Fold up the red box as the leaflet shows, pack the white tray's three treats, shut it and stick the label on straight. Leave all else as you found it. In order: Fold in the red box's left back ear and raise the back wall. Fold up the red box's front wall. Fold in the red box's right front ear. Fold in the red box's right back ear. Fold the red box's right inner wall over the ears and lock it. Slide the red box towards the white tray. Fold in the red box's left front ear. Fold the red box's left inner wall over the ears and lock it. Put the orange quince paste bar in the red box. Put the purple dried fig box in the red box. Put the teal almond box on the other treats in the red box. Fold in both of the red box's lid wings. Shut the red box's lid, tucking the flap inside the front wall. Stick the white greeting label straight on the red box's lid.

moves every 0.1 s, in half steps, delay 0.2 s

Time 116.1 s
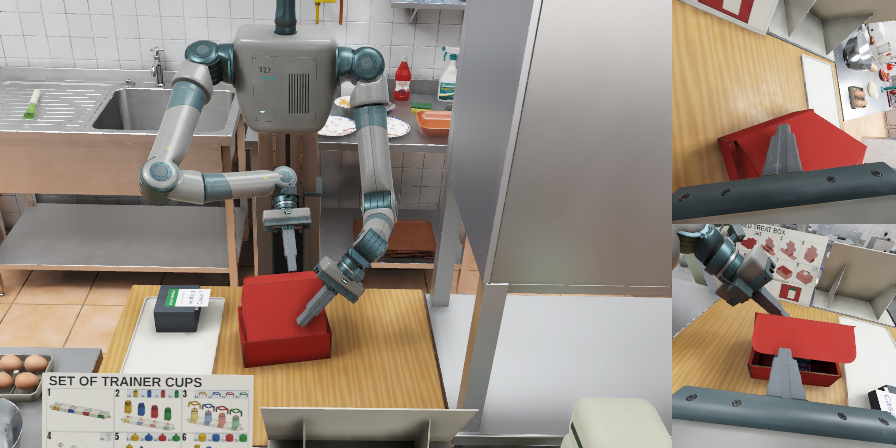C532 R476778627516557419402500481000e385725657 L483788591437572471426433496000e536762691

R507538467467500493500e513536521 L495488523
R505526472470500493500 L495494520
R503520480472500495500 L493498524
R501518490470500493500 L493504524
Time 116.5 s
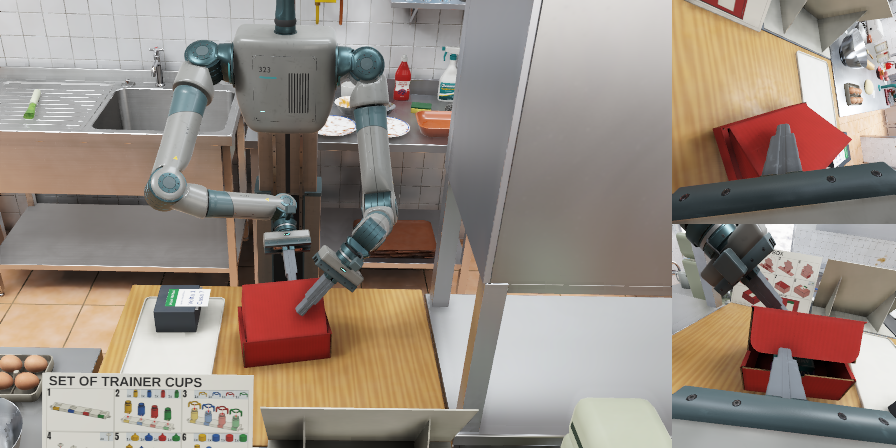C532 R477788622518538409402500481000e387735663 L482785595436572472426433496000e537764694

R500516497467500493500 L493510524
R500518506474500495500 L495516523
R499516507e513520513 L495520523
R499516510 L496522521
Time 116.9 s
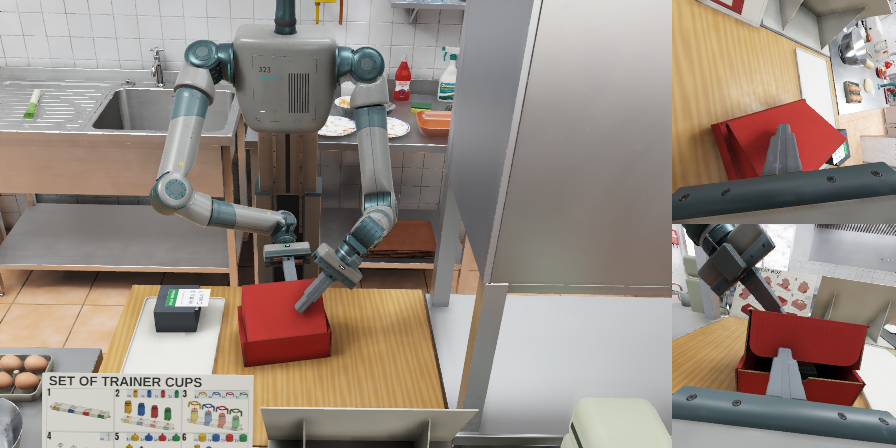C532 R477791620519521404402500481000e390741666 L481785598436572471426433497000e537766697

R496514513 L495526520
R495508528 L495530520
R489498545 L496534521
R477490558 L495538520
